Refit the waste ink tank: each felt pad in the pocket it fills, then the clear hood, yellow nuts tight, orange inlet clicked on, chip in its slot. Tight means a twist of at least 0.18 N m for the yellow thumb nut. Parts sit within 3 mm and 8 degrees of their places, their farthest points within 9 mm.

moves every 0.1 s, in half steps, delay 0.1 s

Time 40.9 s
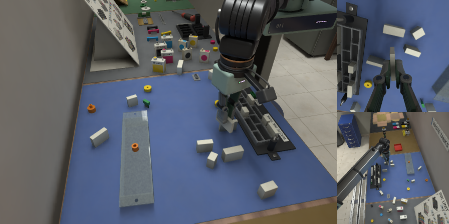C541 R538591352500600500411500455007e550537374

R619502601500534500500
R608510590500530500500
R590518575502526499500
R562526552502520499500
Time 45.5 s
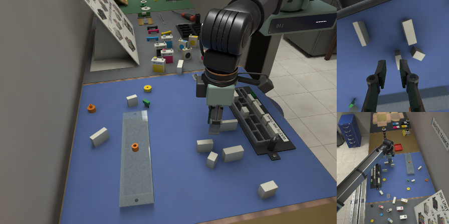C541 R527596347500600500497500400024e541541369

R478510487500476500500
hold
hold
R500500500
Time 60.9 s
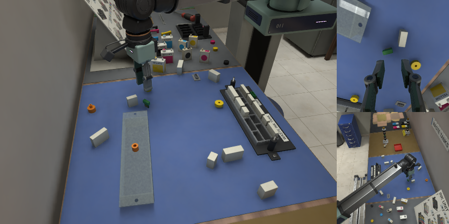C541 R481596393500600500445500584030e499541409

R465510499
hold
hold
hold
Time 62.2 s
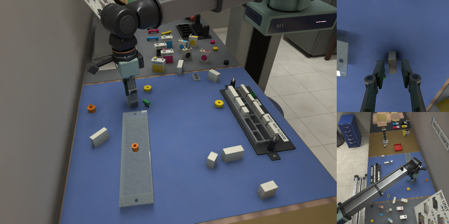C541 R472607392500600500457499590030e491551408

hold
hold
R500502500500500500496
hold
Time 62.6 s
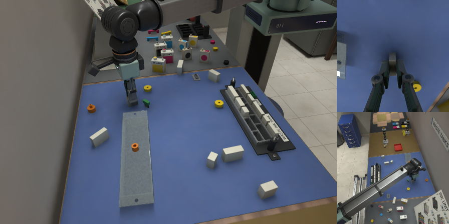C541 R472608392500600500457500590012e491552408

hold
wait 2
R500480500
R503454497500498500500
R522420489500488500500
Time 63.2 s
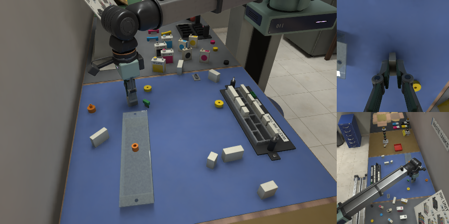C541 R472607392500600500457499590011e491551408

R550402476500476500500
R587416460500460500500
R619444446500450500500
R640472436500442500500
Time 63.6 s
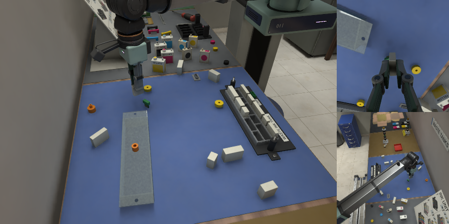C541 R481593388500600500444500583011e497540406

R647488433500438500500
R650496433499438498500
R652500432499438498500
R652500432500438497500
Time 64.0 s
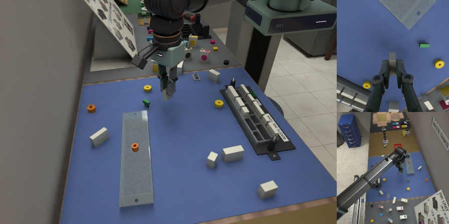C541 R504591378499600500420500560011e518537397

R652500431500438500500
R652500431500438500500
R652500431500438500500
R652500431500438500500
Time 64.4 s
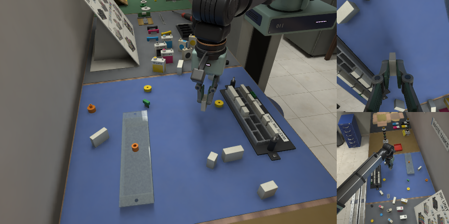C541 R528591367499600500404499530011e540537388

R646502434502440499500
R633508440500444497500
R612516450499452498500
R580526464499464498500
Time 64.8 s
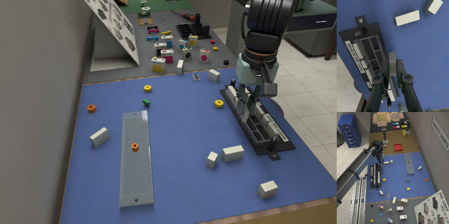C541 R551591356500600501400500497011e560537379

R550530479500474500500
R525524489
hold
hold
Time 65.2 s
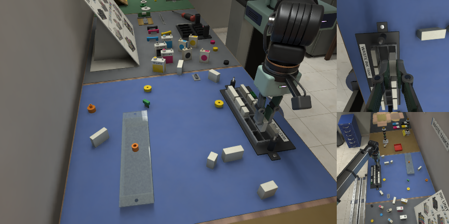C541 R559595353500600500401500483011e569541375

hold
hold
R500512500
R500524500
R500532500
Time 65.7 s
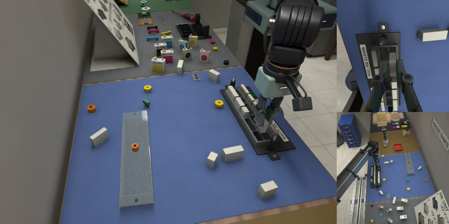C541 R560596352500600500402500483011e570541375

R500536500
R500534500
R500532500
R500530500
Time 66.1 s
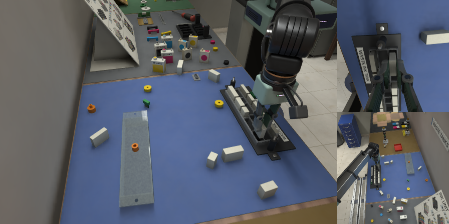C541 R560601352500600500402500483011e570546375

R500528500
R500524500
R498520501
hold
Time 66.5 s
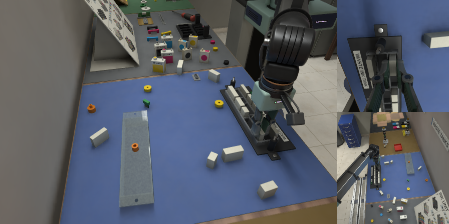C541 R560606352500600500402500483011e570550375

hold
hold
R500506500500500500511
R500504500
R500502500
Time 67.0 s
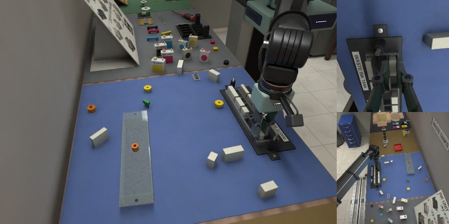C541 R560606352500600500402500483011e570551375

R498498501
R496474501
R487454500500502500508
R450442500500512500500
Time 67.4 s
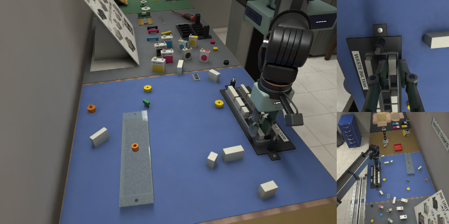C541 R559605352500600500402500483026e570550375

R409440501500524500500
R368456502500532500500
R347472502500538500500
R337488502500540500500
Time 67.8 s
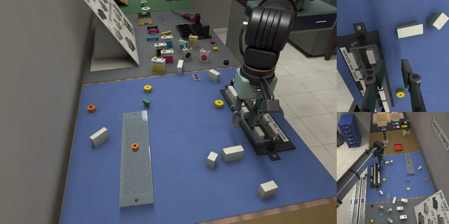C541 R545596353500600500400500495030e559542375

R331496502500540500500
R329500503500540500500
R329500503500540500500
R331500505500540500500
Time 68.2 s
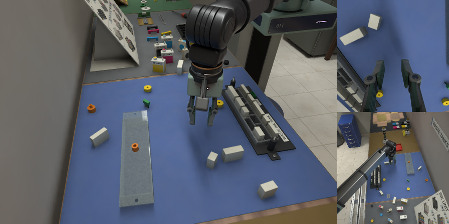C541 R518596353500600500401500517030e535541374

R332500503500540500500
R332500503500540500500
R331500502501542502500
R332500503501540502500
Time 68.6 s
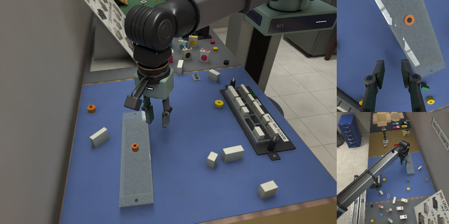C541 R491596353501600500408501539030e510541373

R337500502501540502500
R351502503498536501500
R371504502498532501500
R405510502498524501500
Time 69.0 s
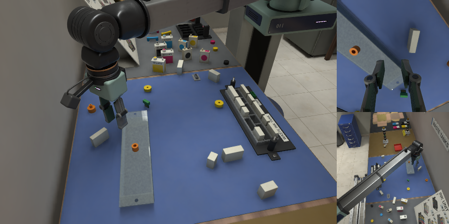C541 R466596354500600500418500557030e485541372

R433512502500516500500
R464512501
hold
hold
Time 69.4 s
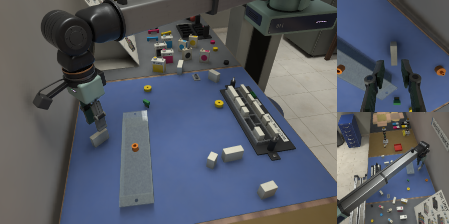C541 R455597354501600500424500565030e473542371

hold
hold
R499518498
R499534498
R499548498
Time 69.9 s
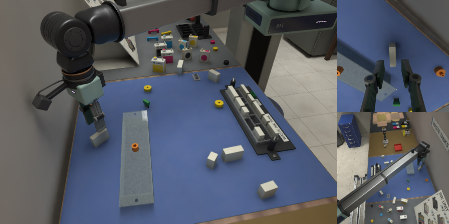C541 R455599354500600500424500565030e473543371

R499550498
R500540500
R500530500500500500479
R500518500
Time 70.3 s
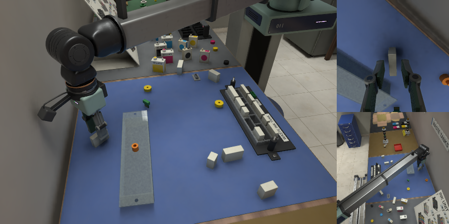C541 R455606354500600500424500565030e472549371

R500510500
hold
R500504500500500500496
hold
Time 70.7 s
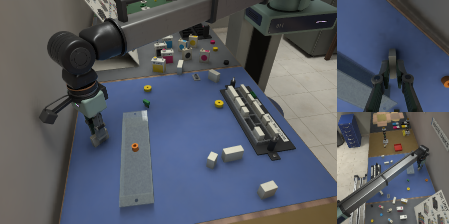C541 R455607354500600500424500565012e472551371

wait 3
R500480500
R504454499
R531418503500492500500
R563398507500482500500
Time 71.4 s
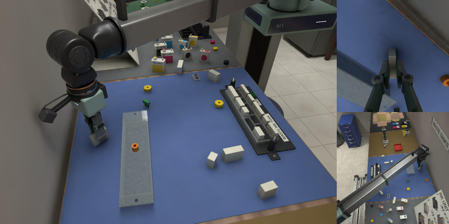C541 R455605354500600500424500565011e473549371

R607414512500472500500
R639444513500466500500
R664474513500460500500
R670490515500458500500
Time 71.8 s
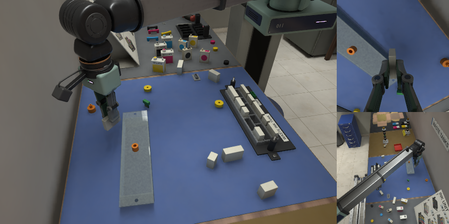C541 R469592355500600500416500555011e486537373

R675498517500458500500
R675500517500458500500
R676500516500458500500
R676500516500458500500
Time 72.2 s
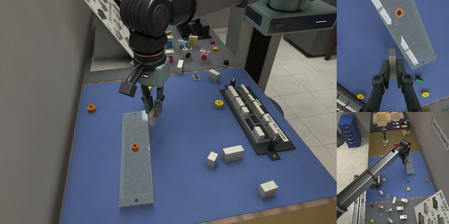C541 R496590358500600500406500534011e512536377

R675500517500460500500
R675500517500460500500
R675500517502460499500
R672500517502460499500
